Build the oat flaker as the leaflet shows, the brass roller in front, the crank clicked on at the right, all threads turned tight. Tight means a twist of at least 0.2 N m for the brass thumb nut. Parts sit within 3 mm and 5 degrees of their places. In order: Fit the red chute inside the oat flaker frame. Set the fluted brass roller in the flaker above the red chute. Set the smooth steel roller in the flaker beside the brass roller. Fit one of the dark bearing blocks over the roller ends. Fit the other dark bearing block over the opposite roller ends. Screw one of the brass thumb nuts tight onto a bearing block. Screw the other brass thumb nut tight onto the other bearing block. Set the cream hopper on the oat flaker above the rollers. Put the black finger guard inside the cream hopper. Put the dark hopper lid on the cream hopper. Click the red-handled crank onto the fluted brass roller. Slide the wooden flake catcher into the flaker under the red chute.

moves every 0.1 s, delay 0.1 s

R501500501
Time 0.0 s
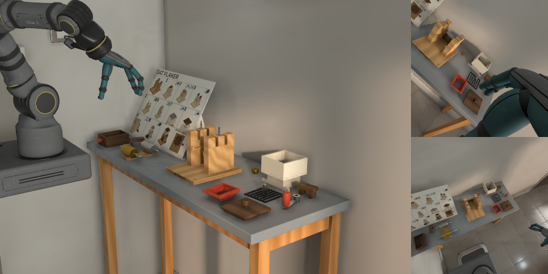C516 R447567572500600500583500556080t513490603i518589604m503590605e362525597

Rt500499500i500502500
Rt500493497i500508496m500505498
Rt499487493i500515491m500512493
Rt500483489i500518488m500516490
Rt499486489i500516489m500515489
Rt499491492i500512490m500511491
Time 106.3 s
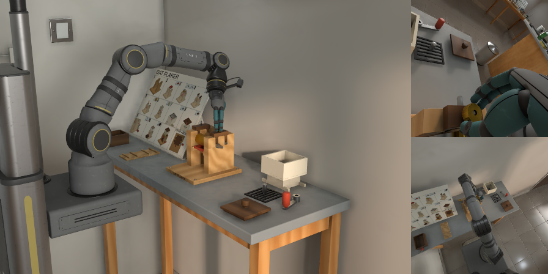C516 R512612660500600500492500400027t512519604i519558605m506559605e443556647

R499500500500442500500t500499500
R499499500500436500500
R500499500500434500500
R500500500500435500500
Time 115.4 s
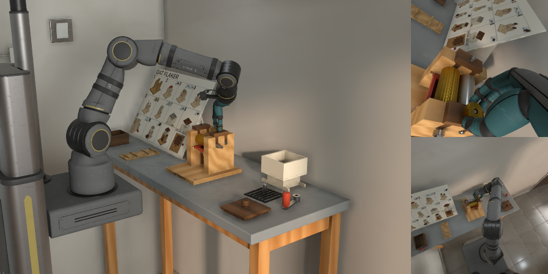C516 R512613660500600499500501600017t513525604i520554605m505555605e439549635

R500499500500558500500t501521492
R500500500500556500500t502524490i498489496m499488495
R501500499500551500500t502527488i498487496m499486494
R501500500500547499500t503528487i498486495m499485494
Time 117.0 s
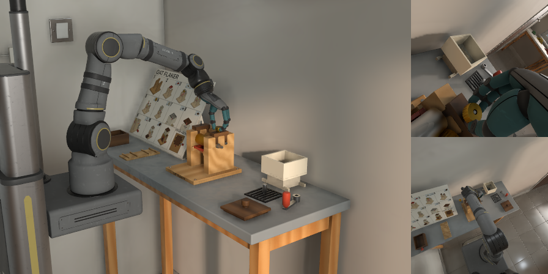C516 R512613660500600500567500426014t505526603i521553605m504554604e430546635

R501499499500532500500
R502499500500532500500
R502499500500529500500t515529487i498486494m501490496
R502499500501520500500
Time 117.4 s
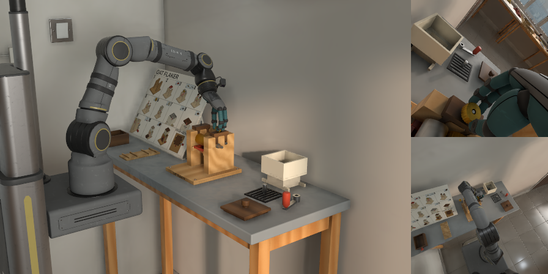C516 R511613660500600499533499405012t503528603i520553605m504552604e436551643

Rt518528486i497486494
R503499501
Rt519527487i497485494m499489495
hold
Rt514520492i498489496m499492496
Rt504506498i499497499m500499499
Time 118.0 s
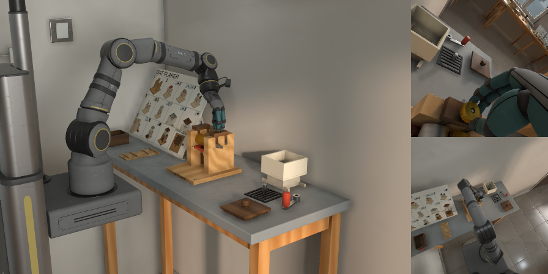C516 R511613660500600499524499403011t505528603i520553605m505550604e437551644

Rt499500500i499501500m500502500
Rt500499500i500501500m501503500
Rt501498500i500502500m501503500
Rt502498500i500502500m501502500
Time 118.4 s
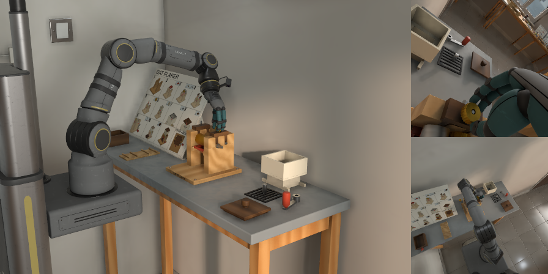C516 R512613660501600500524499403016t502526602i520555605m506554604e437552644

R502500500500494501500t504493500i500506500m500506500
R502500500500477501500t508492501m499507500
R501500500500458501500t511492502i500503500m499505501
R500500500501445500500t507496502
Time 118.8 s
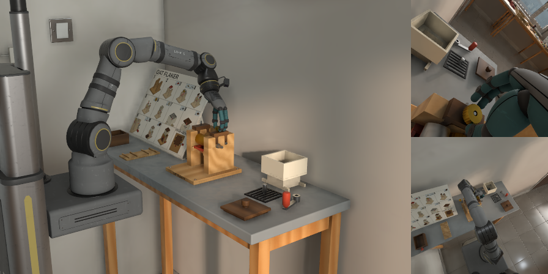C516 R512613660500600500548500412030t510518603i520561605m506561604e434549640

R499499500501446500500t504503501i500498500m500498501
R499499500500464500500t501511500i500492500m500492500
Rt500513500i500489500m500488500
R501500500500496500500t500504500i500496501m500496500
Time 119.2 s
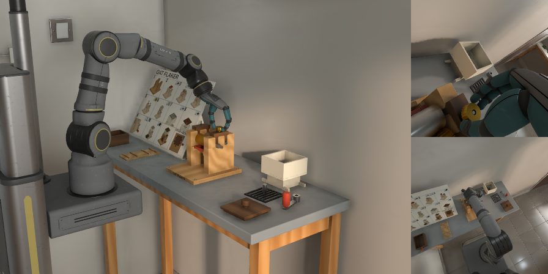C516 R512612660500600500584500446019t513523605i520555605m505555605e427544629

Rt501509497i499499499m500499498
Rt502521492i498494497m499494496
Rt503531486i498489495m499489494
Rt503529487
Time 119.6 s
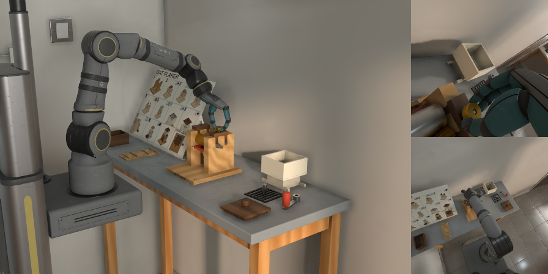C516 R512613660500600500585500447017t513525604i520554605m505554604e427544628

R501500499500503500500t503530486i498486495m500486494
R502500499500512500500t504529487
R502500499500521500500
R502500499500528500500
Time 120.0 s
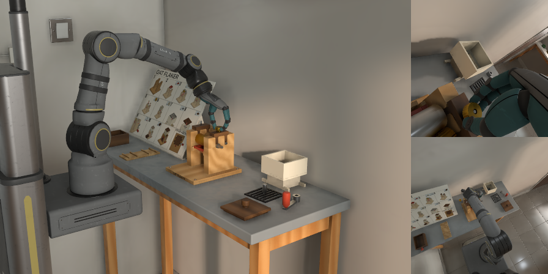C516 R512613661500600500577500437016t511525604i520554604m506555604e428545631

R501500499500530500500
R501500498500530500500
R500500498500530500500
R500499498500531500500t512529487
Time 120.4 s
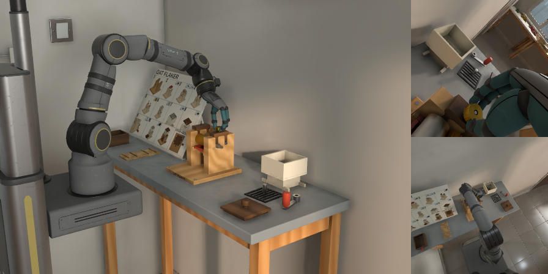C516 R512613661500600500550500413016t506526603i520553604m506555605e433548639

R500499498500529500500
R501500499500519500500t514529487
hold
Rt517529486
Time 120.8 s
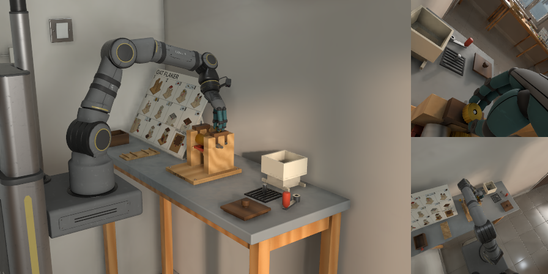C516 R512613660500600500526500403014t504526603i520553604m506554604e437552644

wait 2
Rt514521492i498491497m499490496
Rt504506499i499497499m500497499
Rt500499500i500501500m500501500
Rt500499500i500502500m500501500
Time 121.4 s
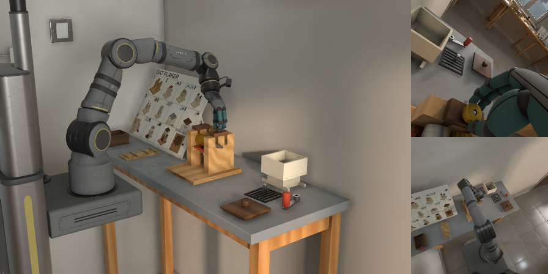C516 R512613660500600500526500403017t503525603i520554604m506555605e437552644

Rt501499500i500502500m500502500
Rt501498500i500502500m500502500
Rt503493500i500506500m500506500
Rt507491501i500508501m500506501
Rt507493501i500506501m499504500
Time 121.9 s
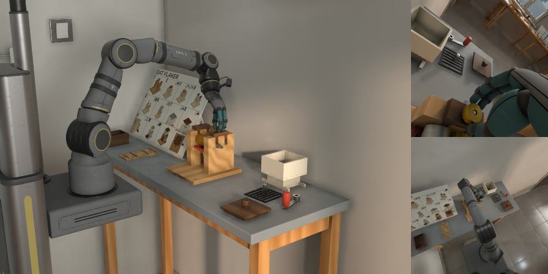C516 R512613660500600500525500403026t505520603i520559605m506559605e437552644

Rt506497501i500502500m499502500
hold
Rt502501500
hold
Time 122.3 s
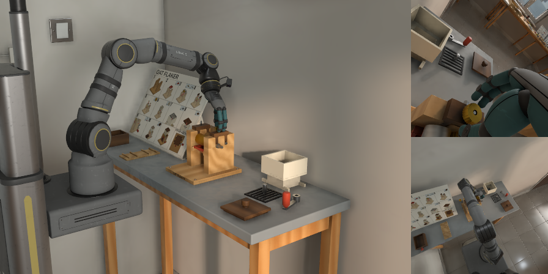C516 R512613660500600500525500403034t512516604i520562605m505562605e437552644

hold
R501480500500497500500t500497500i500504500m500504500
R501464501500493500500
R501467504500487500500
R500484506500482500500
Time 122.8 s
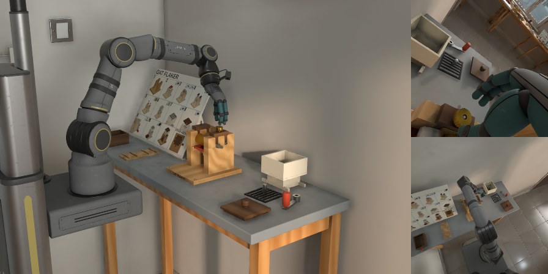C516 R512604661500600500533500406040t512513604i520566605m505566605e436550642

R501495509500479500500
R501499510500477500500
R501500511500477500500
R501500511500477500500
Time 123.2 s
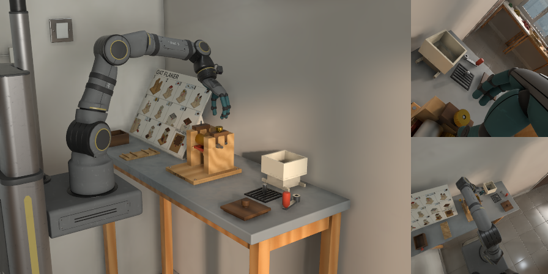C516 R512603664500600500558500419040t512513604i520566605m505566605e432548638

R501500511500477500500
R501500511500477500500
R502499510500478500500
R502499510500478500500
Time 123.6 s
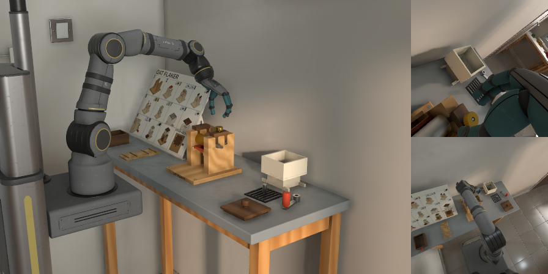C516 R512603669500600499579500439040t512513604i520566605m505566605e429546634

R502500511501477500500
R501500511501477500500
R501500510500477500500
R501499510500478500500
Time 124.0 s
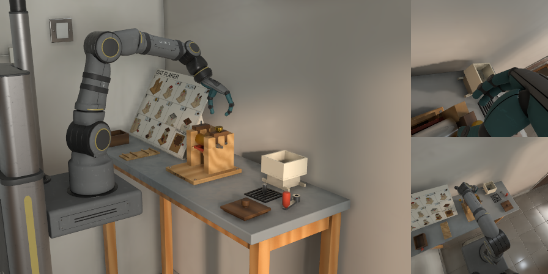C516 R513603673500600500593500464040t512513604i520566605m505566605e427544630

R501500511500478500500
R502499511501477500500
R502500511501477500500
R502500510500477500500
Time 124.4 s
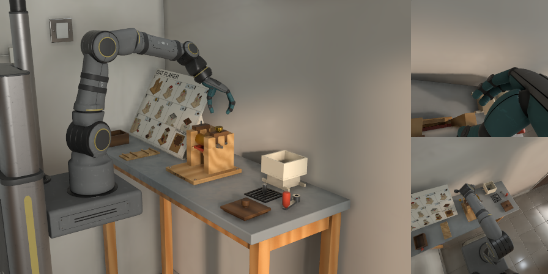C516 R513603677500600500600500493040t512513604i520566605m505566605e426544628

R501500511500478500500
R502500510500478500500
R502500510501477500500
R502500510501477500500
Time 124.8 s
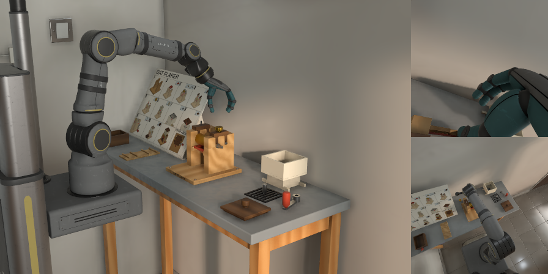C516 R513603681500600500598500522040t512513604i520566605m505566605e426544627

R501499511500477500500
R501499511500477500500
R501500511500477500500
R502500510500477500500
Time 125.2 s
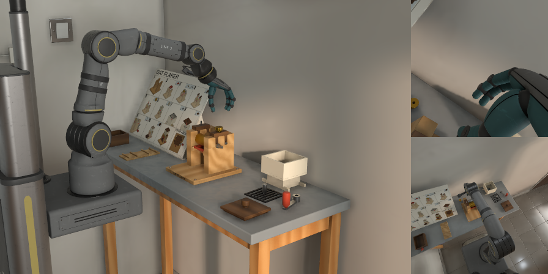C516 R514603685500600500587500549040t512513604i520566605m505566605e428544627

R502500511500477500500
R502500511500477501500
R501500511500477500500
R501500510500477500500
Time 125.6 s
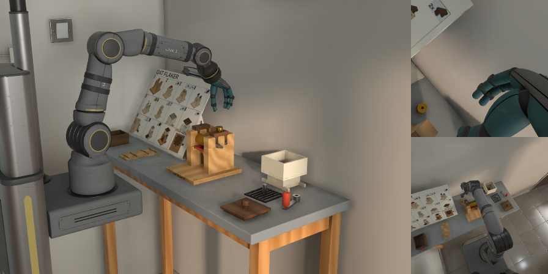C516 R514603689500600499569500572040t512513604i520566605m505566605e431545629

R501499510501477500500
R502500510501477500500
R502500511500477500500
R502500511500477500500
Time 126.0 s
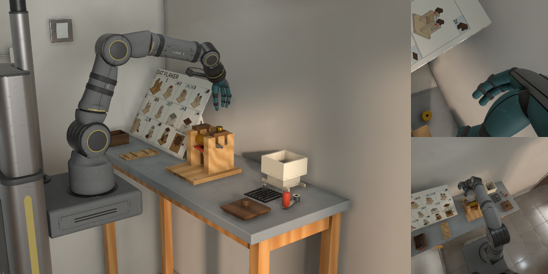C516 R514603693500600500545500589040t512513604i520566605m505566605e437547631

R501500511500477501500
R501500510500478501500
R501500510500478500500
R501500510501478500500
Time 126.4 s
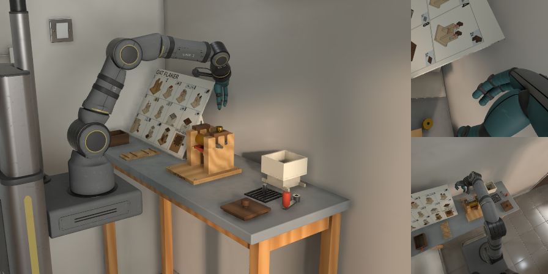C516 R515603697500600499518501598040t512513604i520566605m505566605e444551634

R501501511501477500500
R502505510500477500500
R501519508500477500500
R501535505500478500500
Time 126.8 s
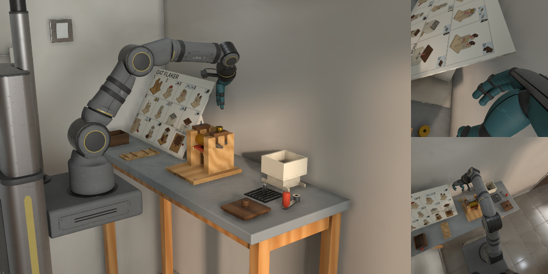C516 R515605701500600500488500599040t512513604i520566605m505566605e452557638

R501550502500478501500
R500560500500477501500
R500564499500477500500
R500562499500479500500
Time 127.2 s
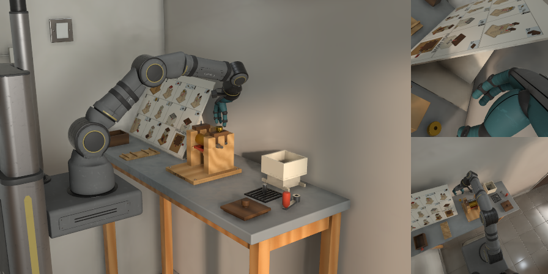C516 R515626701500600500460500592040t512513604i520566605m505566605e461566640

R500550500500483500500
R500536500500488500500e511522509
R500519499500493500500e505512507
hold
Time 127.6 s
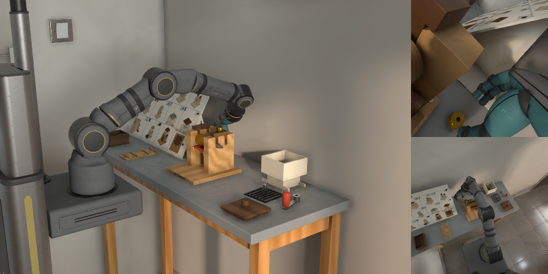C516 R515641701500600500445500583040t512513604i520566605m505566605e467575644

hold
hold
R501511501
R501522501
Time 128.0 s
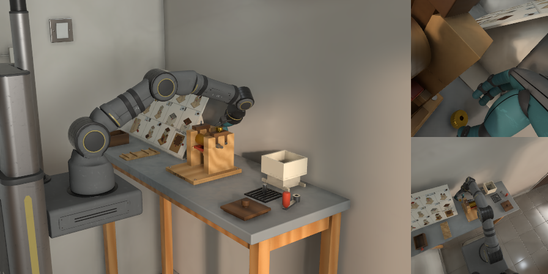C516 R515642701500600500444500583040t512513604i520566605m505566605e467575644

R501524501
R500518500
R500510499
hold
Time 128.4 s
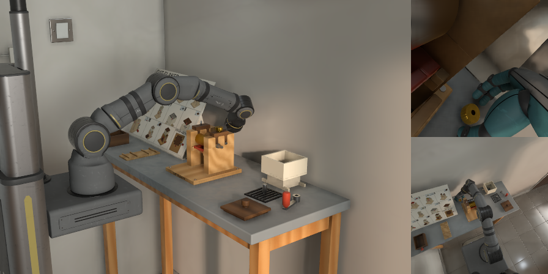C516 R515650702500600499444500583040t512513604i520566605m505566605e468578645

hold
Rt500503500i500498500m500497500
R500499500t500509500i500492500m500492500
Rt500512500i500488500m500488500
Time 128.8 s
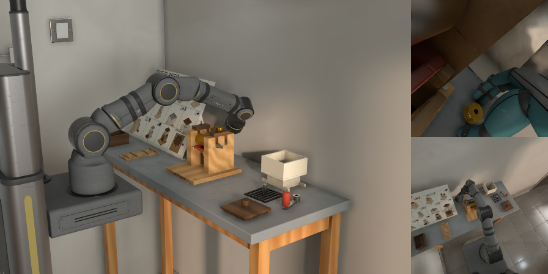C516 R515650702500600499444500583035t512516604i520563605m505563605e468578645

Rt500511500i500489500m500488500
Rt500502500i500497500m500498500
Rt501503499i499501500m500500499
Rt501509497i499499499m500497498
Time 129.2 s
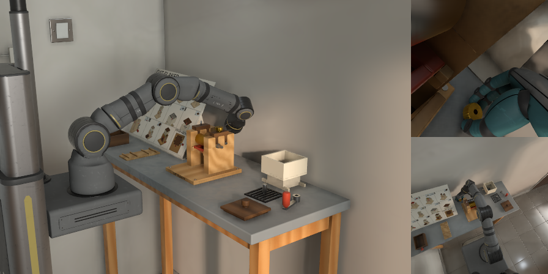C516 R515650702500600499444500583021t512522604i520556605m505557605e468578645

Rt501512497i499496499m500495498
Rt501510497
Rt501510498i499494499m500492498
Ri499493498
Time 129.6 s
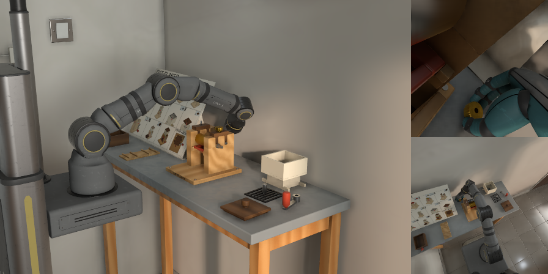C516 R515650702500600499444500583018t513525604i520556605m505556605e468578645

Rt500510497
Rt500511497i500495499
hold
R500497500
